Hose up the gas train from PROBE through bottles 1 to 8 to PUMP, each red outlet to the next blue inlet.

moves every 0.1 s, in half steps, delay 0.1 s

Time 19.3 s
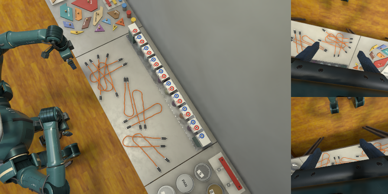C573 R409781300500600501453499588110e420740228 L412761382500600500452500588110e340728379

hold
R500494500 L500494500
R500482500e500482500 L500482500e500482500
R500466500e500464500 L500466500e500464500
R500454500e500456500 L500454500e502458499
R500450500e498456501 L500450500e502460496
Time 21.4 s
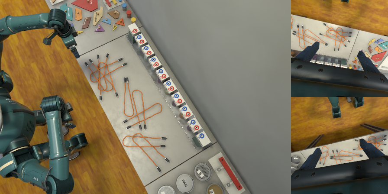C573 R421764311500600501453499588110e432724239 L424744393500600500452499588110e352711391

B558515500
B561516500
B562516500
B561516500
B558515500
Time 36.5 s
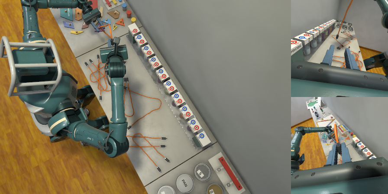C573 R469725387484547587598500518012e478730271 L441806453559513420419500441030e342774473

hold
hold
hold
hold
hold
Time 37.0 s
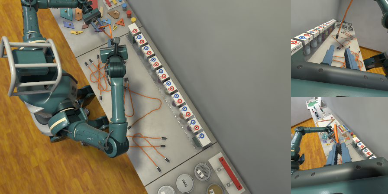C573 R469725387484547587598500518012e478730271 L441806453559513420419500441030e342774473

hold
hold
hold
hold
hold
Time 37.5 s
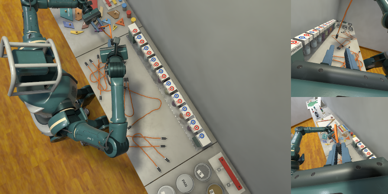C573 R469725387484547587598500518012e478730271 L441806453559513420419500441030e342774473

hold
hold
hold
hold
hold
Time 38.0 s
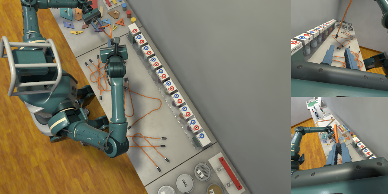C573 R469725387484547587598500518012e478730271 L441806453559513420419500441030e342774473

hold
hold
hold
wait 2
L511506487498500497500
L524514474496500493500
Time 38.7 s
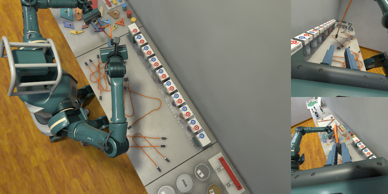C573 R469725387484547587598500518012e478730271 L442806453559513420419500441030e343774473

L540522457495498491500
L550526444493498488500
L561532431492498486500
L568534424492496486500e566528505
L565528426494496487500
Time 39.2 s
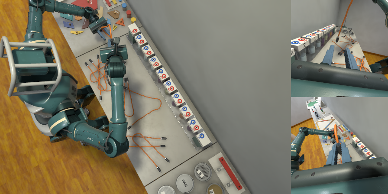C573 R469725387484547587598500518012e478730271 L457814435561500421421505439030e357780475

L556518434497498490500
L542510449497498495500
L529504466
L513502483
hold
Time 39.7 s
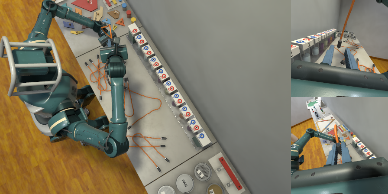C573 R469725387484547587598500518012e478730271 L467817423562495421422508438030e367786474

hold
hold
hold
L509502488496500498500
L519506474495500496500
L524506469496500498500
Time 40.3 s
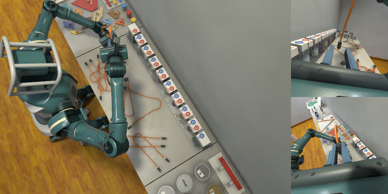C573 R469725387484547587598500518012e478730271 L469817421562494422422508438030e369788474

L523502472498500497500
L520500471e527506495
L520498471
L519496477
L515498482
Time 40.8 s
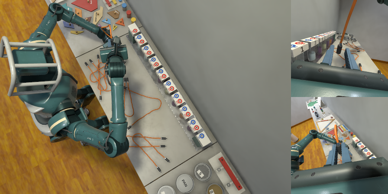C573 R469725387484547587598500518012e478730271 L475818413561491421422509438030e375790472

L508500490
L504500495
hold
hold
L500500500498500501470
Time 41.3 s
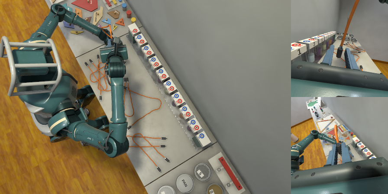C573 R469725387484547587598500518012e478730271 L477817411561492422422509438030e377791472

hold
L500500500500500500500
hold
hold
hold
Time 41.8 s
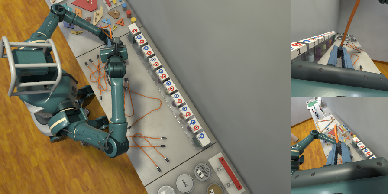C573 R469725387484547587598500518012e478730271 L477817411561491422422508438013e377791472

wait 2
R507514508503502501500 L503496510505496504500
R514534515507502503500 L505490520509490511500
R522554524512504504500 L508484533514482515500
R530572534516506507500e520534498 L511480545517476520500
R534588540521504508500e524544502 L511478554517468525500
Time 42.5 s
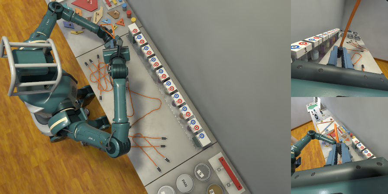C573 R474736392485539591599502515012e481735271 L478814418571506430430506429013e371783474

R539598545526504508500 L512476558517460527500
R540602546527506507500 L510476559513456525500
R540602546527508507500 L508476560511452522500
R538602547527512507500 L505478562506450517500
R538598547526516505500 L505482562502448511500
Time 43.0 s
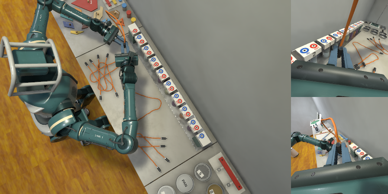C573 R483761404488517598599506511012e490754277 L480808433588529463460503408013e363769476

R538590547522522501500 L507488559500452504500
R539582545518528499500 L510490555499456498500
R541576545512536497500 L512492556498460492500
R544574546507542496500 L514496555499464487500
R548574548501550495500 L520500556500466481500
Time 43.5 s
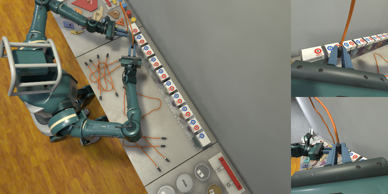C573 R494785417514499599599506486012e494756298 L483805449596528502502502400013e362776476

R552576551500558496500 L524504556501470478500
R554578551496562498500 L532514553503474477500
R553576550495560499500 L536522548503478477500
R546564542495548499500 L536526537503486482500
R536550532496536500500 L534528526504492488500
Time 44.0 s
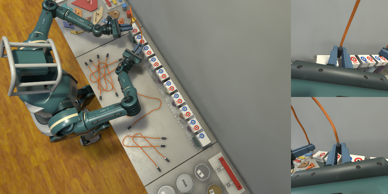C573 R508806430562500579579501438012e488767329 L491809463596509526526500404013e370789473

R526534524498524501500 L526526517502496492500
R516522516499514503500 L517520509
R510510508 L508510502
hold
R500500500 L500500500
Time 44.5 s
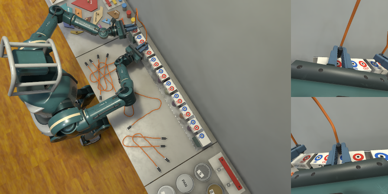C573 R514814435574502567567500426012e485773336 L496814467596503529529500404013e374794472

hold
hold
R504500495 L499508498
R508498490 L500514496
R506500491 L500512496
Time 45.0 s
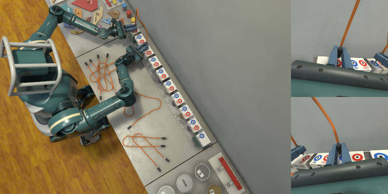C573 R515813434574502568568500426012e486773335 L496816466596503529529500404013e374795471

R502504496 L499506498
R500508500 L500508500
R500512500 L500512500
R500516500 L500516500
R500518500e495506508 L500516500
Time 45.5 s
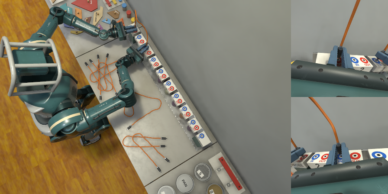C573 R515816433574502568568500426012e486775335 L496818466596503529529500404013e374796471

R500518500 L500520500
R499526498 L500528500
R499532498 L500534500
R500536500 L501538502
R500540500 L501544502
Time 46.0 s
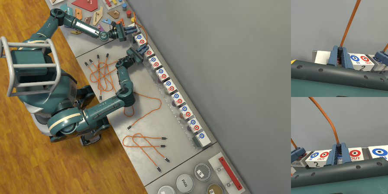C573 R515818433574499568568500426012e484777337 L496821466596501529529500404013e375799470

R500536500 L501538502
hold
R500534500 L501536502
R500522500 L501526502
R500510500 L501514502
